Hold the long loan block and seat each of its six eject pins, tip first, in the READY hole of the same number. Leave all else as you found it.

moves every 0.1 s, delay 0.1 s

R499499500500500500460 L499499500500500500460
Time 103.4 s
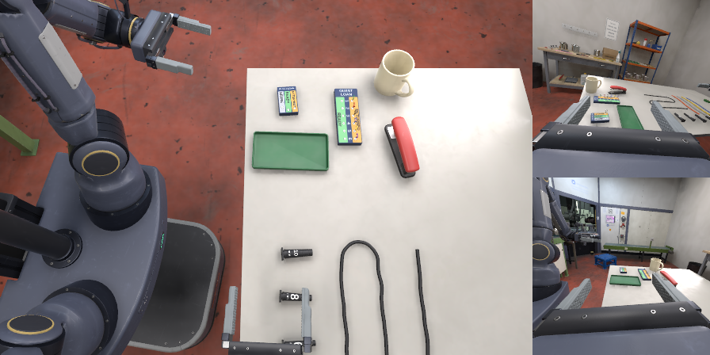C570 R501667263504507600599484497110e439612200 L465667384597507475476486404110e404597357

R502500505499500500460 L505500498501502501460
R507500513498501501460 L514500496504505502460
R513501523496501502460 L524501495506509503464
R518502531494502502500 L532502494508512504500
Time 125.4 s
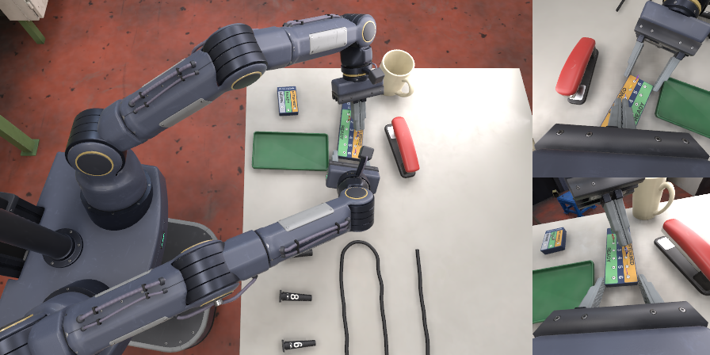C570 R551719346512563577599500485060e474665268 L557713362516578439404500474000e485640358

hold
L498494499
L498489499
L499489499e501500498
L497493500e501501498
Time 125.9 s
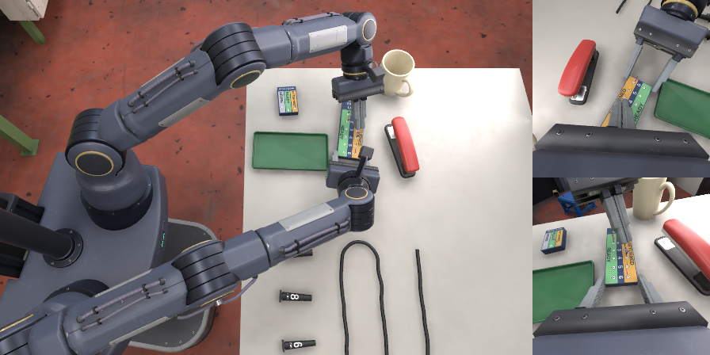C570 R551719346512563577599500485060e474665268 L557711362516578440404500474000e485638358

L490496500e497495499
L483498501e494489499
L484499502e495491499
L489501501
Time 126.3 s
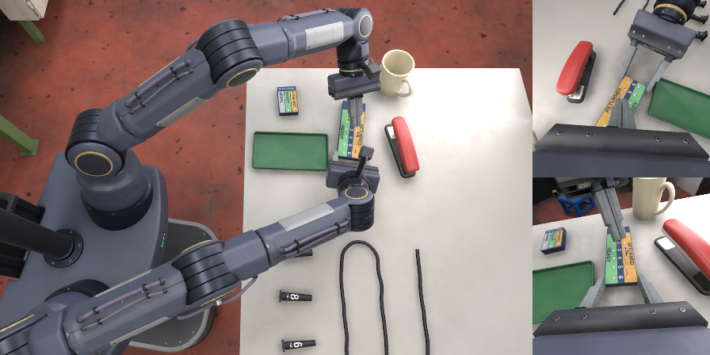C570 R551719346512563577599500485060e474665268 L553710362516578439404500474000e483635356

L494501500
L497500499
hold
L499499499
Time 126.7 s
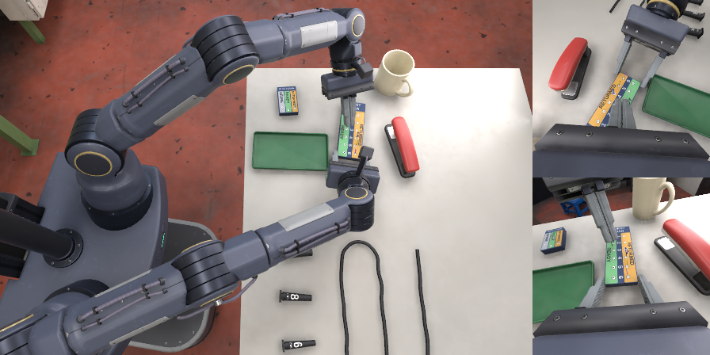C570 R551719346512563577599500485060e474665268 L551710363516578439404500474000e482633356

hold
L499500499
hold
L499501499
L499502500
L499503500
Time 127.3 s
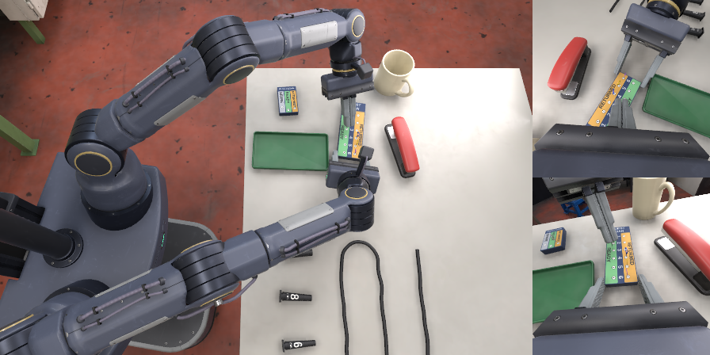C570 R551719346512563577599500485060e474665268 L551711363516578440404500474000e482634356

L499504499
L499504499
L499504499
hold
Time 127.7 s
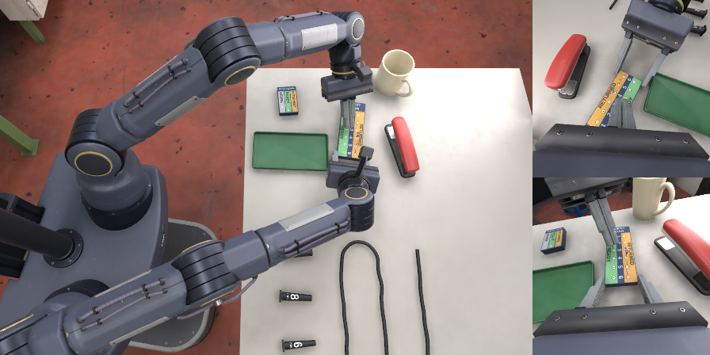C570 R551719346512563577599500485060e474665268 L551713363516578439404500474000e483635357

hold
L499500499500500500516
hold
hold
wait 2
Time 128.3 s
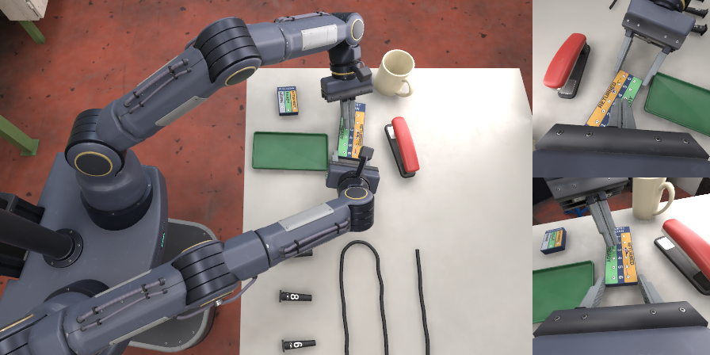C570 R551719346512563577599500485060e474665268 L551713363516578439404500474000e483635357

hold
L498497500
L498489500
L500482498
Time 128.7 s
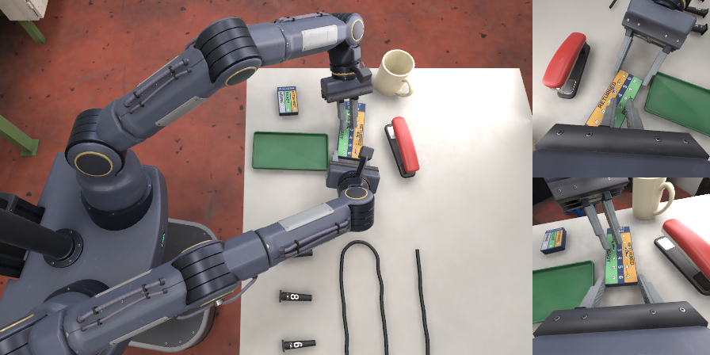C570 R551719346512563577599500485060e474665268 L551714363516578439404500474016e483635357

L505484492
L510492486
L511498484
L510503486
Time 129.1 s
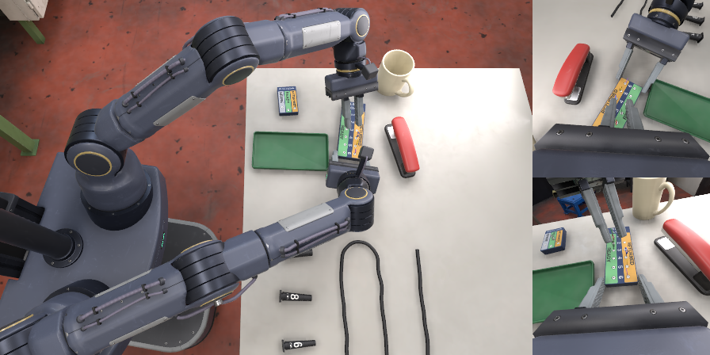C570 R551719346512563577599500485060e474665268 L553708360516578439404500474016e482633355

L505507492
L501510497
L499510499
L499507499
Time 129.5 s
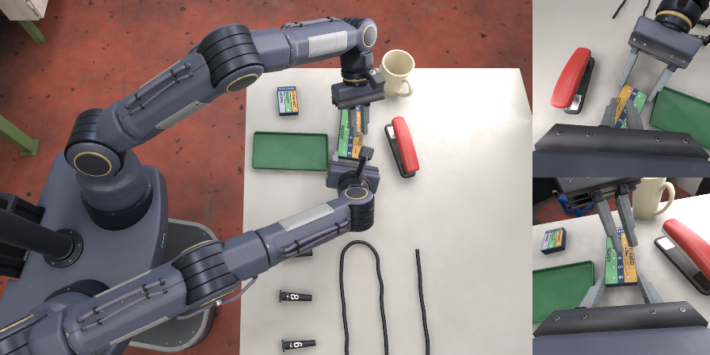C570 R551719346512563577599500485060e474665268 L556711356516578439404499474016e484636354

hold
hold
hold
L499499499500500499484
hold
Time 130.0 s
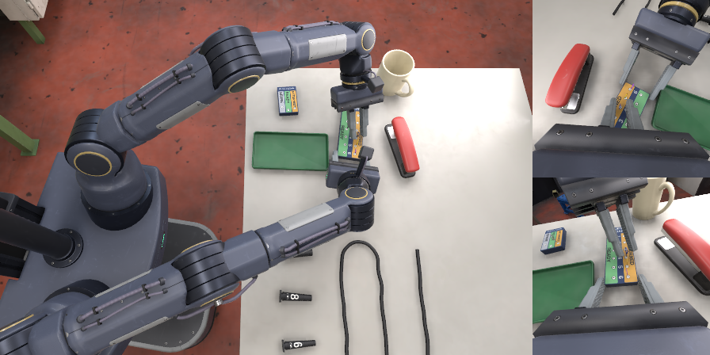C570 R551719346512563577599500485060e474665268 L556713356516578439404499474016e485637354

hold
hold
hold
hold
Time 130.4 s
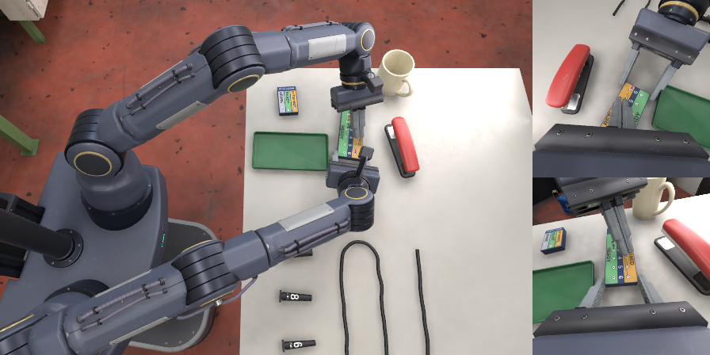C570 R551719346512563577599500485060e474665268 L556714356517578439404500474000e484637354

hold
hold
L499494499
L498489499
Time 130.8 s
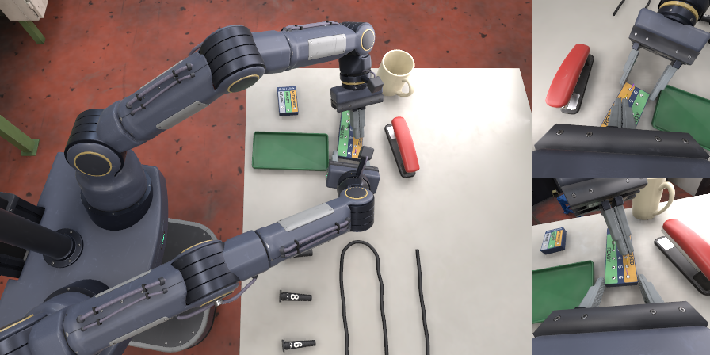C570 R551719346512563577599500485060e474665268 L556713356517578439404500474000e484637354

L498489500
L497493500
L491496500
L483497501
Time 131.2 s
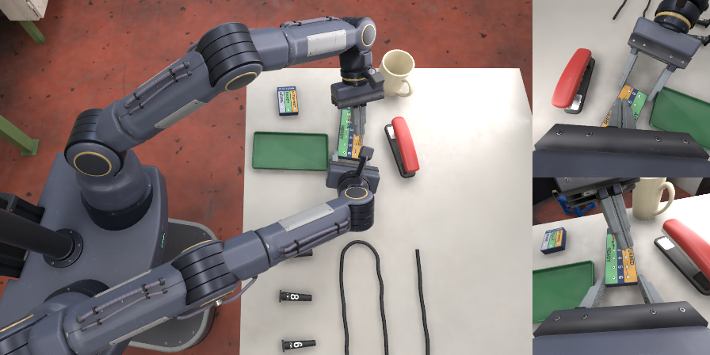C570 R551719346512563576599500485060e474665268 L556710357517578439404500474000e483635354

L484499502
L489502501
L493502500
L497500499
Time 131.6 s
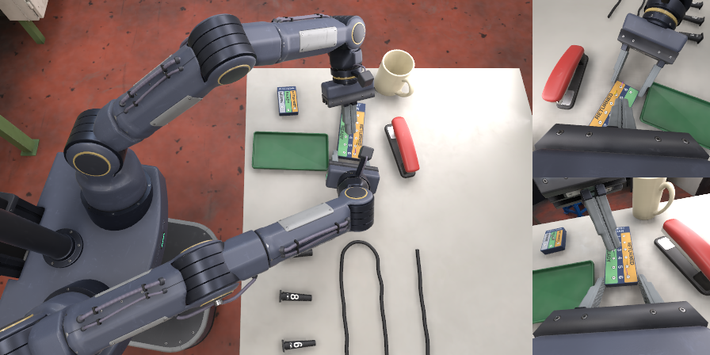C570 R551719346512563577599500485060e474665268 L550710357517578439404500474000e481631354

hold
hold
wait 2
L499500499
L499501499
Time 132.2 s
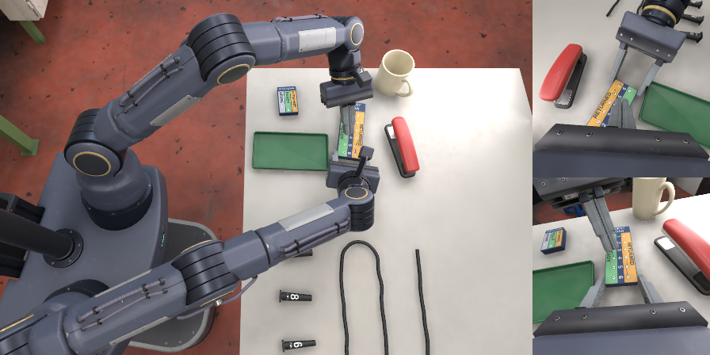C570 R551719346512563577599500485060e474665268 L550710357517578439404500474000e480630354

L499502499
L499503499
L499504500
L499504500
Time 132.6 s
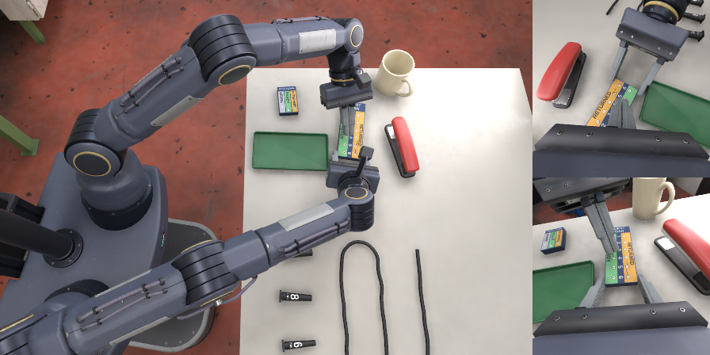C570 R551719346512563577599500485060e474665268 L550712357517578439404500474000e481631354

L499504499e505505497
hold
hold
hold
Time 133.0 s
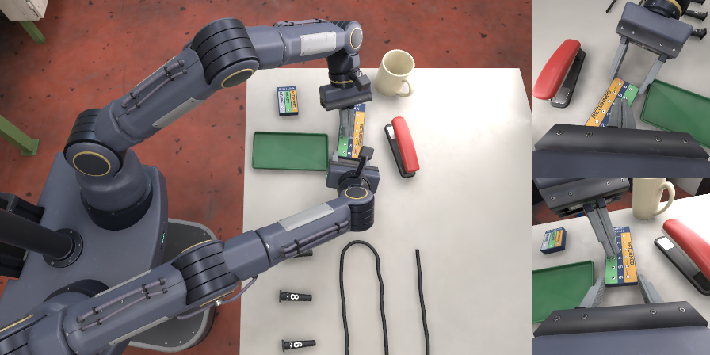C570 R551719346512563577599500485060e474665268 L550714357517578439404500474000e482632354

L498499499500500500516
hold
hold
hold
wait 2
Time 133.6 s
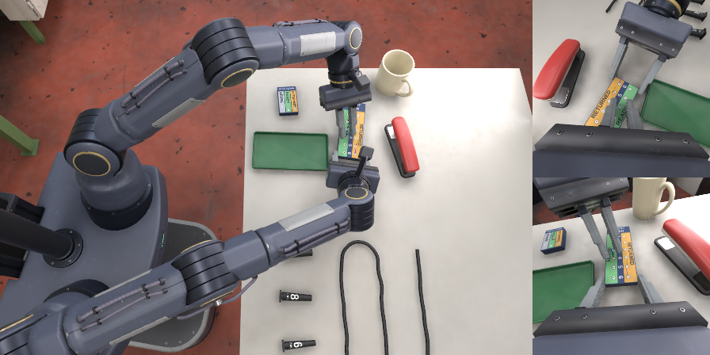C570 R551719346512563576599500485060e474665268 L550714357517578439404500474016e482632354

L499494500
L499485500
L502482495
L508488488
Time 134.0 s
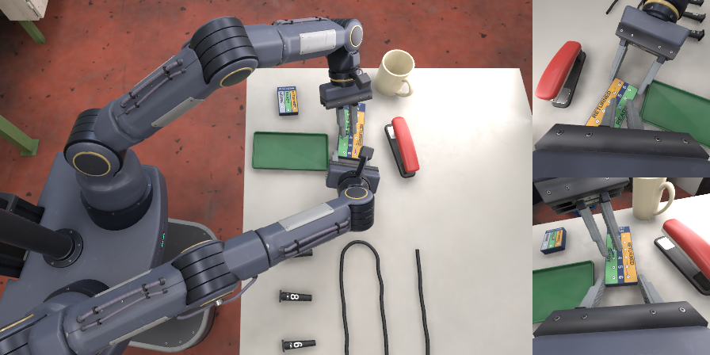C570 R551719346512563577599500485060e474665268 L550711357517578439404500474016e481631354

L511496485
L511500485
L508504489
L503509495
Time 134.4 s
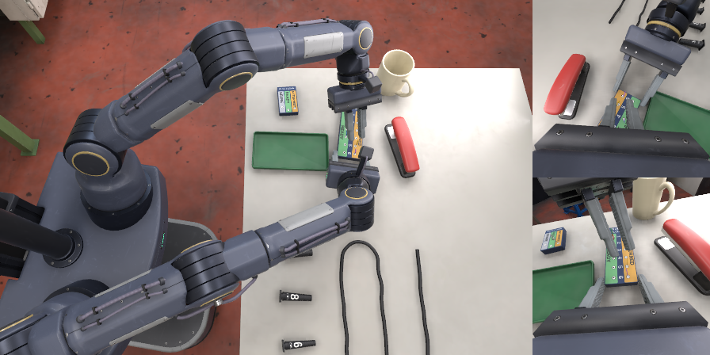C570 R551719346512563577599500485060e474665268 L554709352516578439404500474016e482631351

L499511499
L499508500
L499504499
hold
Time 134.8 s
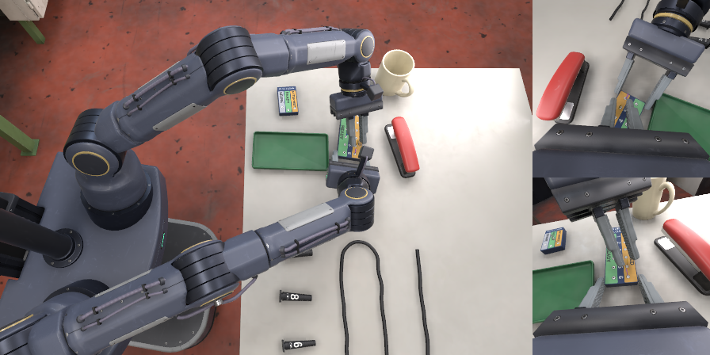C570 R551719346512563576599500485060e474665268 L555713351517578439404500474016e484634351

hold
L499499499
hold
L499499499500500500484
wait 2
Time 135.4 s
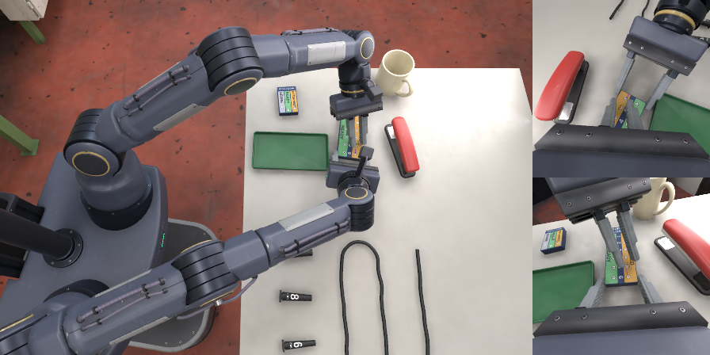C570 R551719346512563577599500485060e474665268 L556713351517578439404500474016e484634351

hold
hold
hold
hold
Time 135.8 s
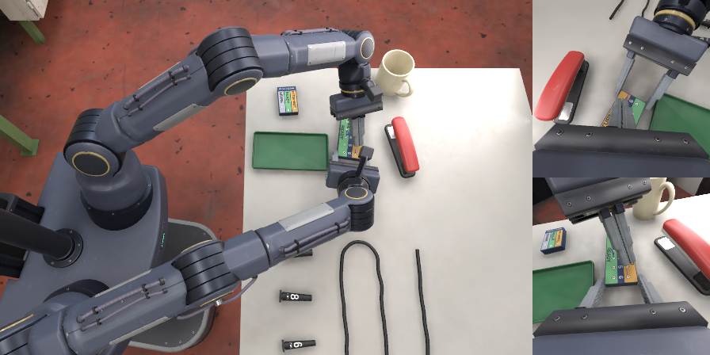C570 R551719346512563576599500485060e474665268 L556713351517578439404500474000e484634351

hold
L498494499
L498489499
L499490499
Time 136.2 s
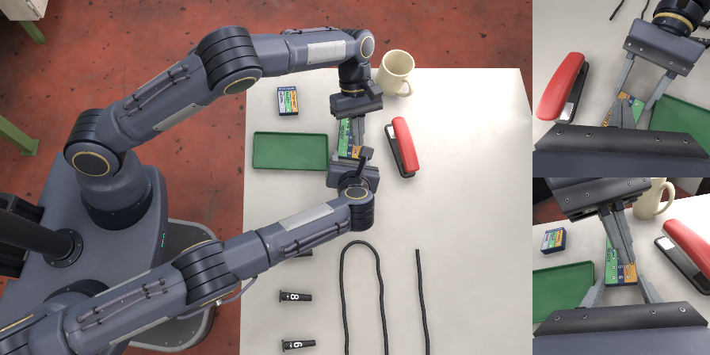C570 R551719346512563576599500485060e474665268 L555712351517577439404500474000e484634351

L498493500
L490495501
L483497502
L484500502
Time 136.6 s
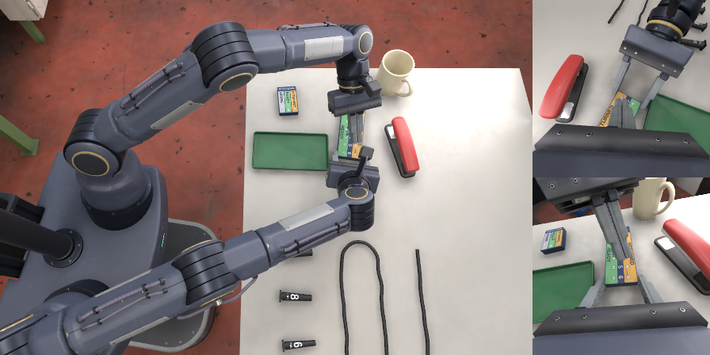C570 R551719346512563577599500485060e474665268 L553710351517577439404500474000e482631351

L488502501
hold
hold
hold
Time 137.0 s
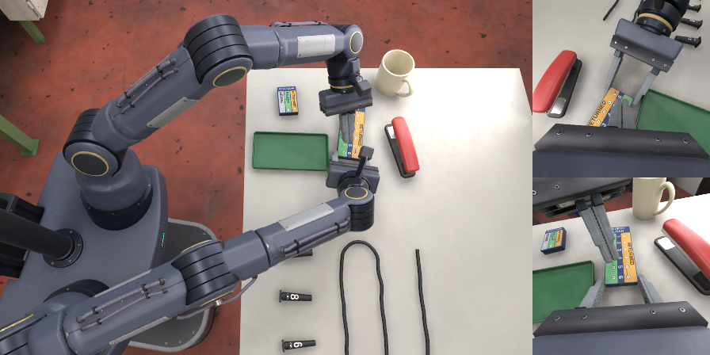C570 R551719346512563576599500485060e474665268 L549710352517577439404500474000e480628351

L498499500
L498500500
L499501500
L499501499
L499502499
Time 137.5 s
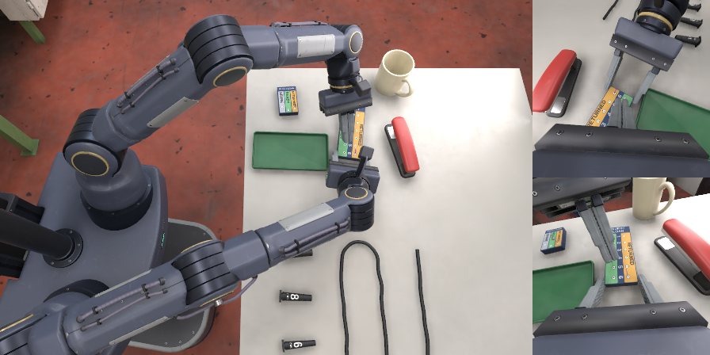C570 R551719346512563577599500485060e474665268 L549711352517578439404500474000e480628351

L499504499
L499504499
L499504499
L499503499
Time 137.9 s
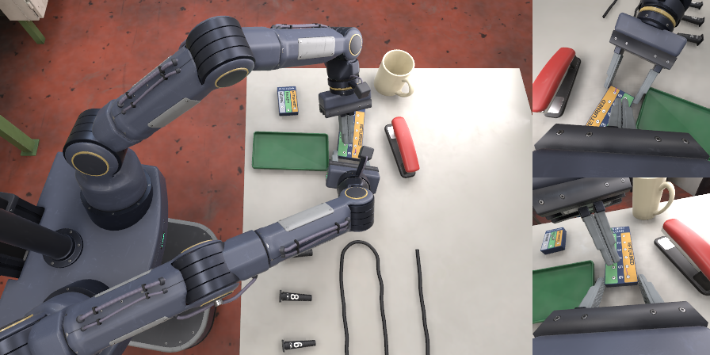C570 R551719346512563576599500485060e474665268 L549713352517577439404500474000e480629352

hold
hold
L499500499501500500516
hold
L499500499500500500500
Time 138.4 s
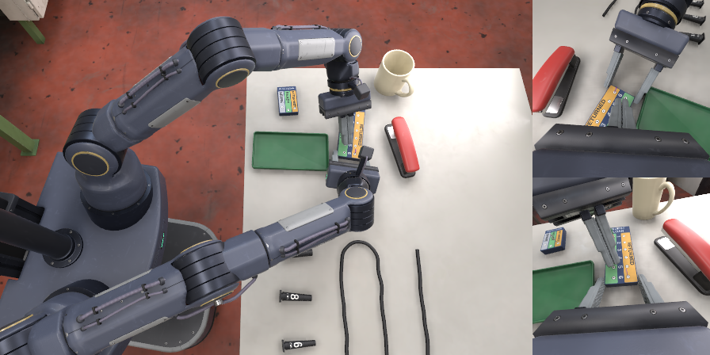C570 R551719346512563576599500485060e474665268 L549713352517578439403500474000e481629352

hold
hold
hold
L498493499
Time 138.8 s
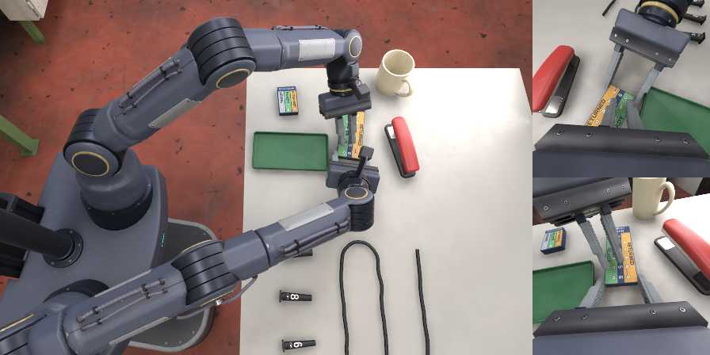C570 R551719346512563576599500485060e474665268 L549714352516578439403500474016e481630352

L498485500
L502483496
L508488489
L511496484e507506490
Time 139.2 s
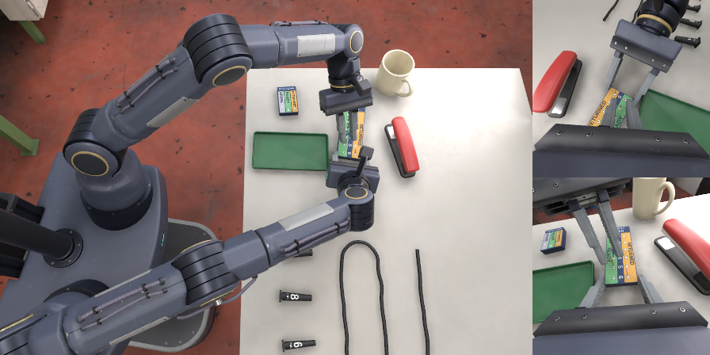C570 R551719346512563576599500485060e474665268 L549709352517578439404500474016e479628351

L511501484
L508505489
L504508495
L500510499
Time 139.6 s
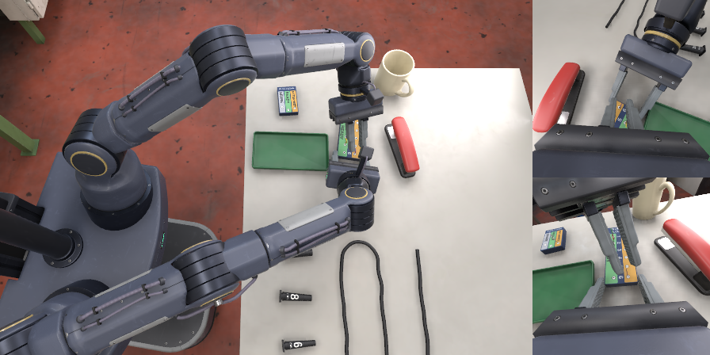C570 R551719346512563576599500485060e474665268 L554709346516578439403500474016e482630348

L498509499
L498505499
hold
hold
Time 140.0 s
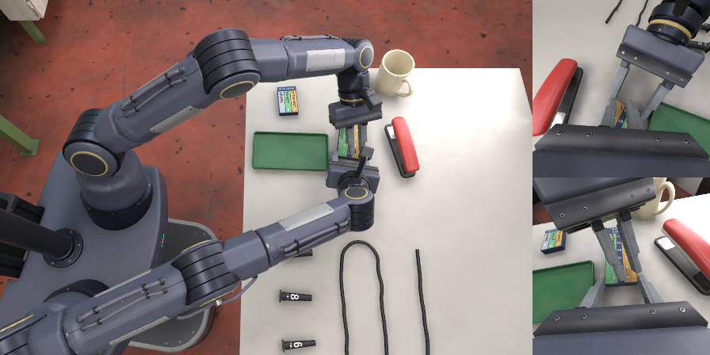C570 R551719346512563576599500485060e474665268 L554713345516578439403500474016e483632348

hold
L499499499500500500484
hold
hold
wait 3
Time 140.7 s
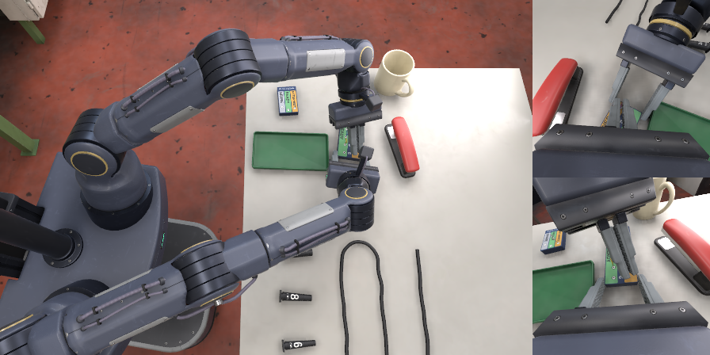C570 R551719346512563576599500485060e474665268 L555714345516578439403500474001e483632348

hold
hold
L499493500
L499489500
L499489499
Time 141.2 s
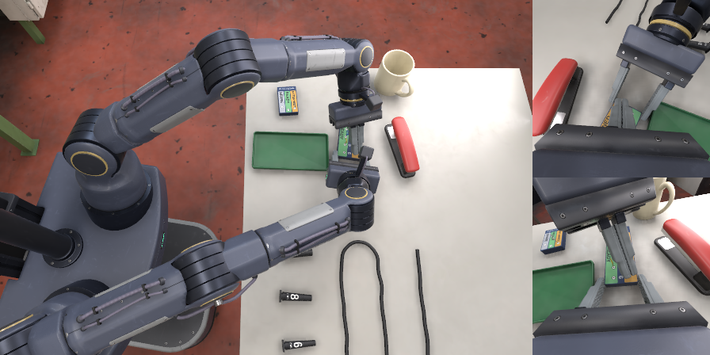C570 R551719346512563576599500485060e474665268 L555713345516578439403500474000e483631348

L497493499
L490496500
L483498502
L484499502
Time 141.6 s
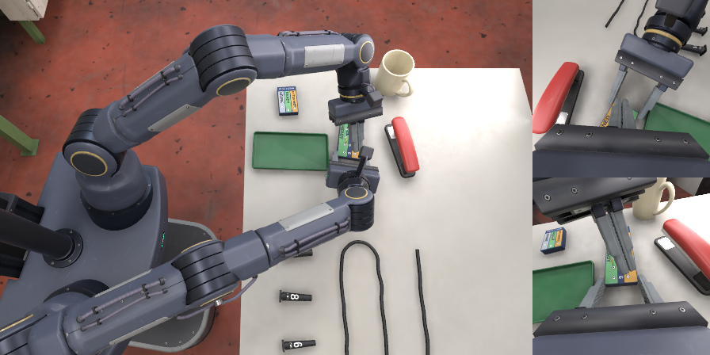C570 R551719346512563576599500485060e474665268 L553710346516578439403500474000e481629348

L488502501
hold
hold
hold
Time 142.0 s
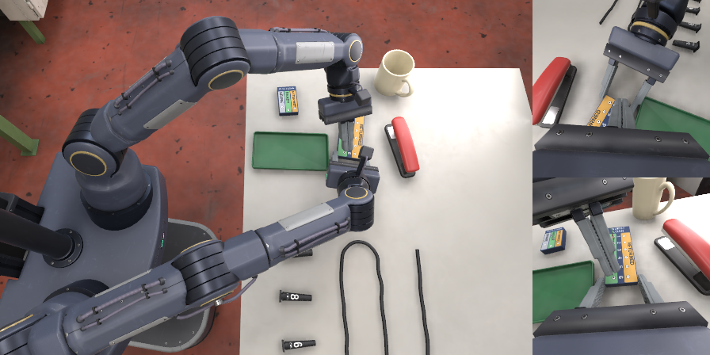C570 R551719346512563576599500485060e474665268 L548710346517577439404500474000e479626348

L498500499
hold
L499501499
L499501499
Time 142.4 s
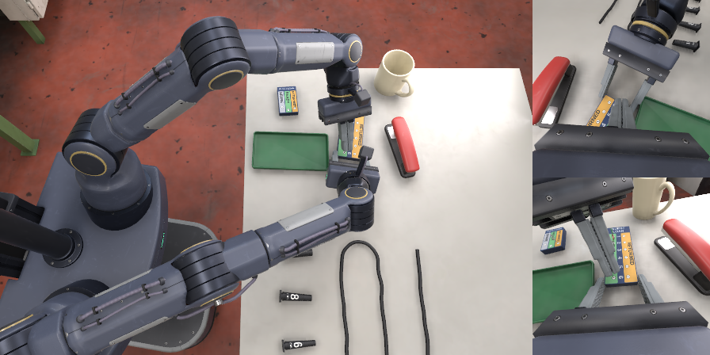C570 R551719346512563576599500485060e474665268 L548711346516578439403500474000e479626348

L499502500
L499503500
L499504499
L499505499
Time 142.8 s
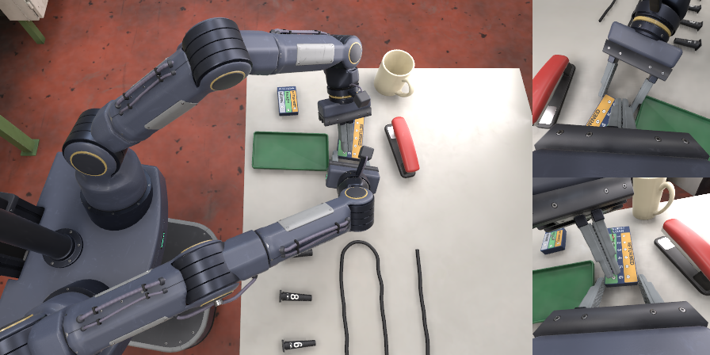C570 R551719346512563576599500485060e474665268 L548712347516578439403500474000e479627349

L499503499
hold
hold
R498499499501500500510 L499500499500500500513
R498499499501500500506
